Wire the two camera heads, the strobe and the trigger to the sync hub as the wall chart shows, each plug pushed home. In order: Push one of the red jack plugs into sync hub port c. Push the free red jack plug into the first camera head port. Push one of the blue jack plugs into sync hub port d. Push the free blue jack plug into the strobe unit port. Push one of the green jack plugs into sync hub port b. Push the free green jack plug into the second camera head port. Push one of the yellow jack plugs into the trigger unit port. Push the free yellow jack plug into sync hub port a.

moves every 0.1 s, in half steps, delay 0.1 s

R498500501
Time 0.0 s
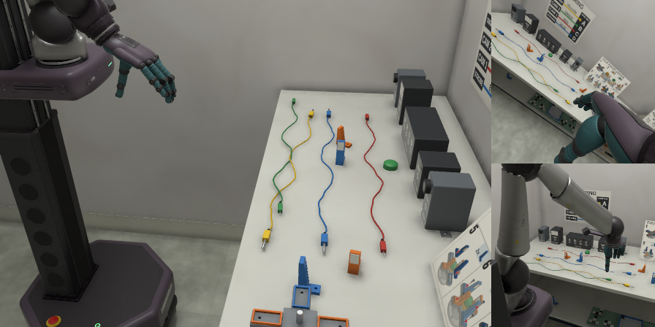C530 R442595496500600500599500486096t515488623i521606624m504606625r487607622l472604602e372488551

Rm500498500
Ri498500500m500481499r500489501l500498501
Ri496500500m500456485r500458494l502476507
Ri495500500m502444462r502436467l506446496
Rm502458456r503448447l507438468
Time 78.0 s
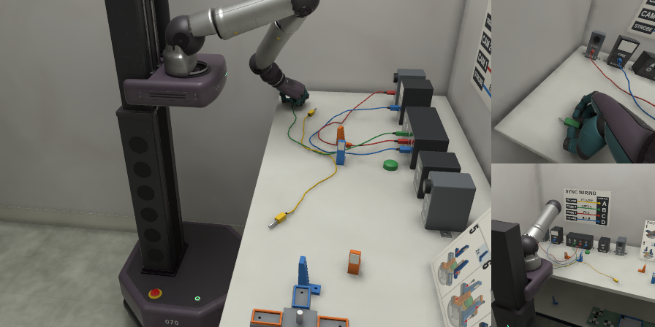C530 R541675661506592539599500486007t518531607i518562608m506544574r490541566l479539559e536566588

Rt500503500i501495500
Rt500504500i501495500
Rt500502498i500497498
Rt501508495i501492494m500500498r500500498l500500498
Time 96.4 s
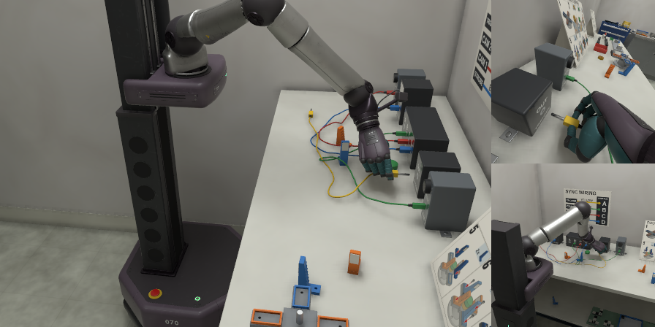C530 R590666516539592494483500401004t518533607i518558608m507545563r490542556l478541551e508559539

hold
hold
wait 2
R510498497
R520496496500498500500
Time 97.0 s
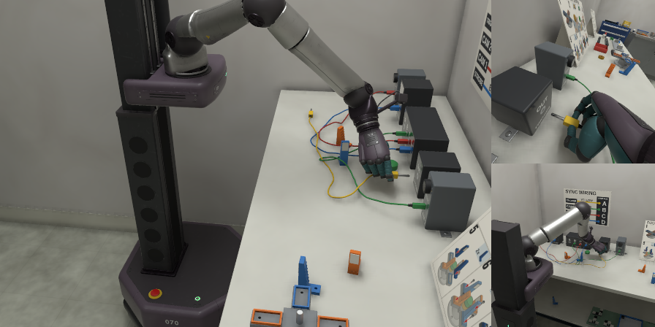C530 R590666516539592494483500401004t518533607i518558608m507545563r490542556l478541551e508559539

R525496496
R525496496499498498500
R521496498
R521498498
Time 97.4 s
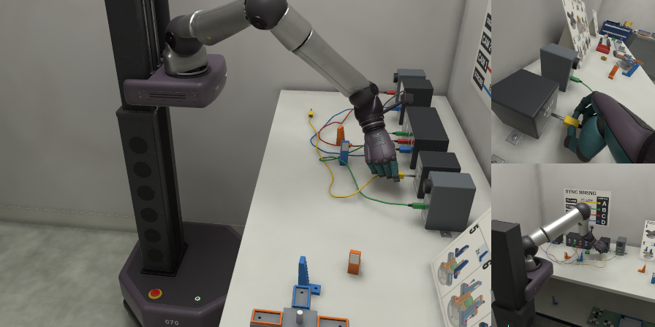C530 R594666515539592494484500401004t518533607i518558608m507545563r490542556l478541551e510561540

R524498498
R528498496
R529498498
R530496500
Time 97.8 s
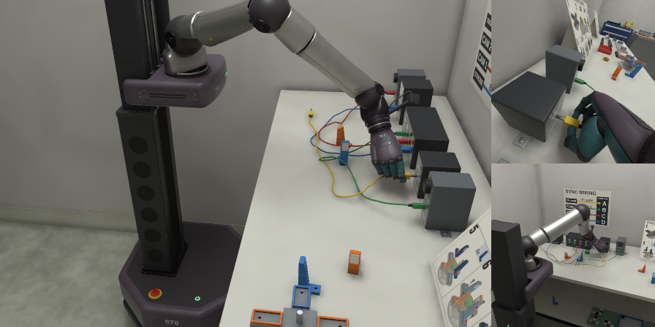C530 R598666514539592494484500401004t517533607i518558608m507545563r490542556l478541551e512563540

R530496502
R530496502
R532496501
R532496501
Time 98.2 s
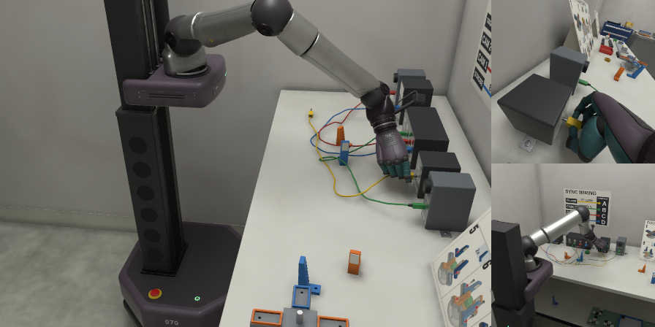C530 R601666514539592494484500401004t514533606i518559609m507545563r490542556l478541551e514565541

hold
hold
R511498503i504481487r500501499l500501499
hold
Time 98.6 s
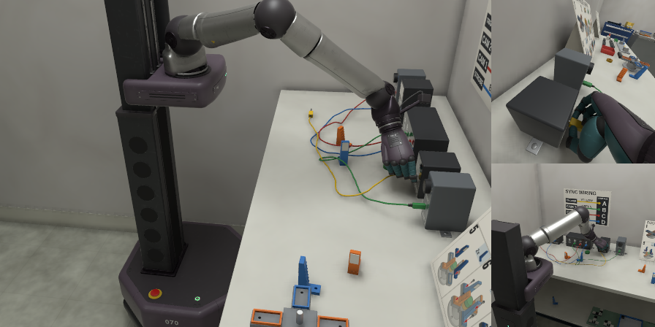C530 R604666513539592493484500401004t515533606i518559608m507545563r490542556l478541551e515567542

hold
R502496504t503513494i503485491
R497496504t501504498i501495497
Rt500499500i500501500
R493498504t500496500i500503500
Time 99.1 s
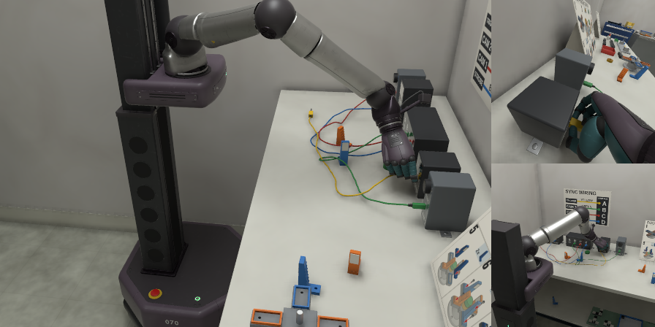C530 R605666513540592494484500401004t515533607i518559609m507545563r490543555l478542550e515567542

R482498505t500494501i500505500
R470500507t501495501i499506499m500499505r500499502l500499501
R456502508t501499500m500499506r500498506l500499504
R449502507t501501499i499502499m500500506r500499505l501498507
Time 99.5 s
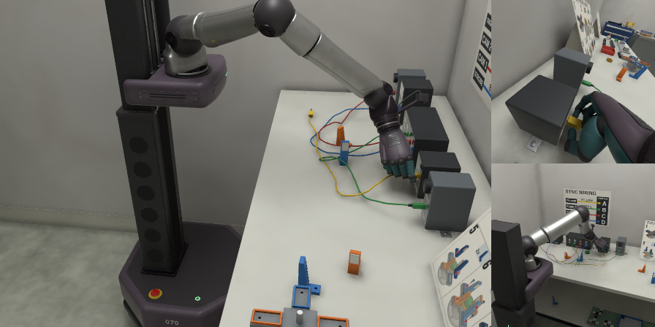C530 R603666514540592494485500401012t515528607i518564608m507545564r490543556l478542551e514566542

R451502506t501501499i500499500m499500506r500499507l501498506
R458502507m499499505l500499502
R471502505t501500500r500499504l500500502
Rm500500502r500500502
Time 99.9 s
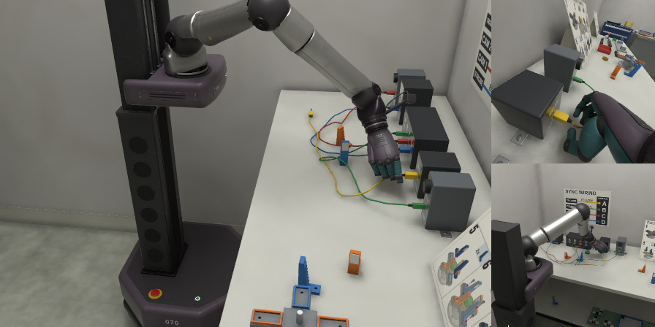C530 R595667515540592494485500401011t517529606i517565608m506544572r490541563l478540557e511562541

Rr500500502
R498498501t500505500i500495500l501499502
hold
Rt500504500i500495500
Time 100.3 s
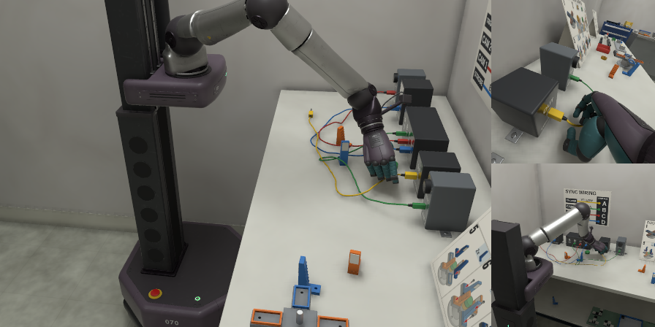C530 R593667515540592494485500401010t517529606i518565608m506544574r490540566l478540559e510561540

Ri501494500
Rt501501500i501494500
Rt500502500i501494500
Rt500503500i501494499
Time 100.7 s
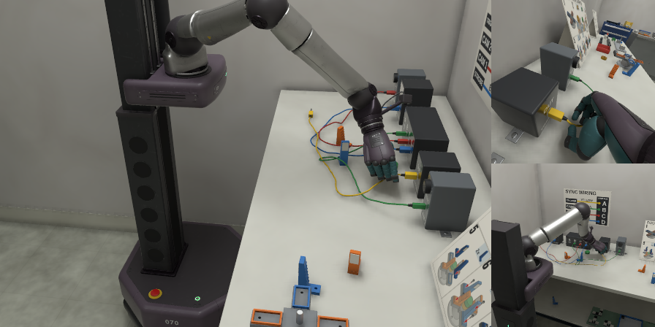C530 R593667515539592494485500401002t517534606i519557609m506544574r490540566l479539560e510561540

Rt500503500i501494499
Rt500503500i500495499
Rt500503500i500495499
Rt500504499
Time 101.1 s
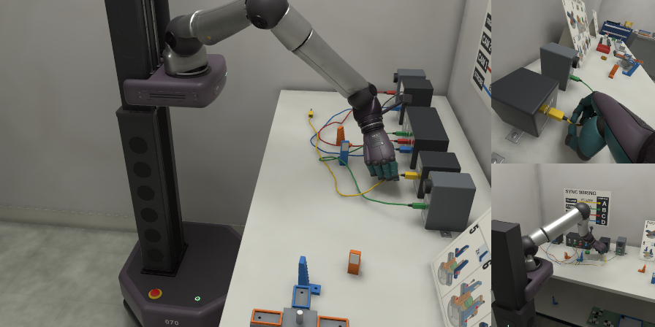C530 R593667515539592494485500401000t517536607i519552608m506544574r490540566l479539560e510561540

Rt500505499i501496498
Rt500504497i501496497
Rt501511493i502490492m500500498r500500497l500501498
Rt502517489i503484488m500500497l501500497
Rt503519488i504483487m500500497r500500497l501500497
Rt502518489m500500497r500500497l501500497
Rm500500497r500500497
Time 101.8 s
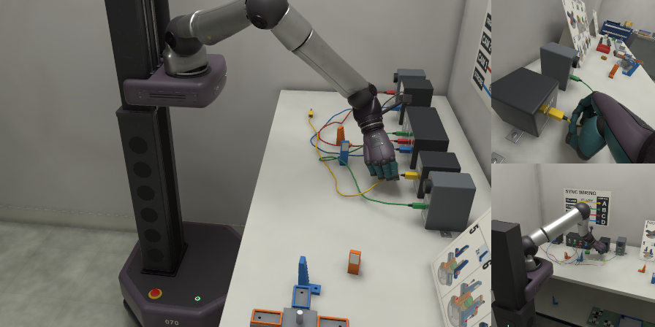C530 R593667515539592494485500401000t518538606i520549607m506544571r490540564l479539557e510561540

Rm500500497r500500497l500500498
Rm500500497r500500497l500500498
R500498500m500500497l500501498
R506498499m500500497r500501497l500501498
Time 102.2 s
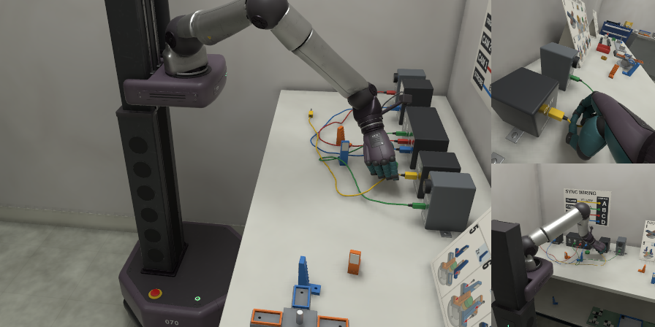C530 R593667515539592494485500401000t518538606i520549607m506544567r490540560l479539554e510561540

R517498498m500500497l500501498
R524498498r500501498
R530498500m500501498r500501498l500501499
R531496499l500501499
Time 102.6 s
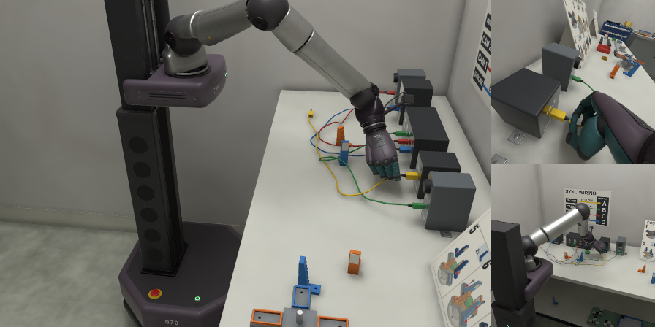C530 R595667515539592494484500401000t518538606i520549607m506544564r490541557l478541552e511562541

R531496499r499501499
R530496500r499502499
hold
R529494498500498500500
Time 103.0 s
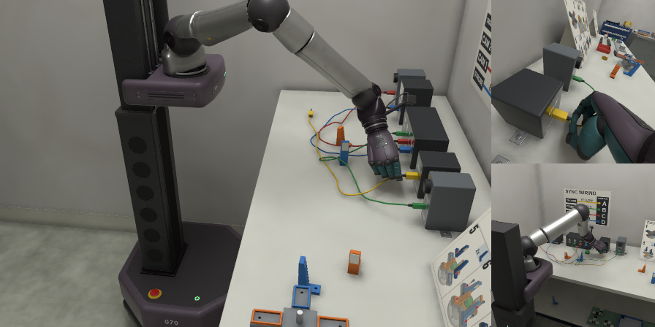C530 R596667515539592493484500401000t518538606i520549607m506545563r490543556l478542551e512563541

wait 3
R517496498t502515491i503487490r500500501
R506496499t501506496i501498496m500499505l501498502
R505496497t500495501i499511500m500499509r500498505l500499504
Rt500490501i498515501m500499506r500497509l501498505
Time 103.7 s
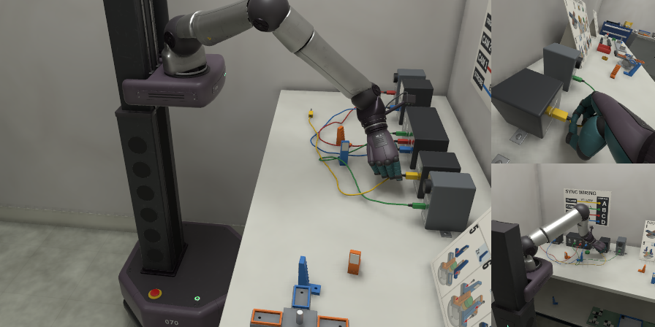C530 R596667515540592493484500401000t518539605i520550607m506545564r490543556l478541551e512563541

Rt499488503i497516502m500500503
Rt500492501i498511502m500500502l500500502
Rt500498500i500503500m500500504r500500502l500500502
Ri500499500
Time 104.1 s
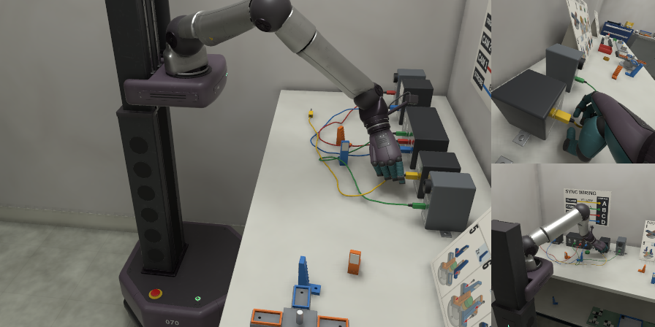C530 R597667515539592494485500401013t517528607i517567608m506544571r490540565l479539556e512563541

Ri500497500l501499503
R495494503t499497500i499502500l501500502
R488478511i500503500
R482458526500496500500
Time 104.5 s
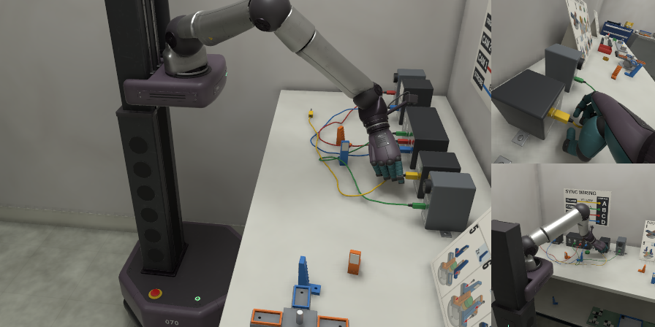C530 R597667515539592494485500401012t517528606i517566608m506544574r490540566l479539559e512562541

R481448558500486500500e476450506
R485448590500474500500
R491464618500464500500
R496480632500456500500
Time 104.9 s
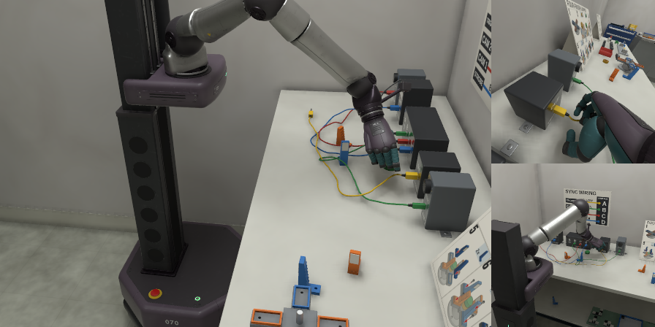C530 R594660523540592496491500400016t517525607i517569608m506544574r490540566l479539559e508555542

R495492634500452500500
R488496629500452500500e498476517
R479496625500452500500e495478512
R472498620500450500500
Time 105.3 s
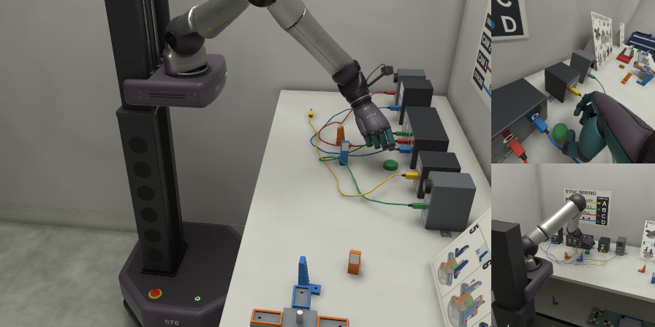C530 R593657544539592506517499401016t517525607i517569608m506544574r490540566l479539559e508549546

R469498615500450500500
R465500612500450500500
R461500610501450502500
R460500606500450500500e491492500
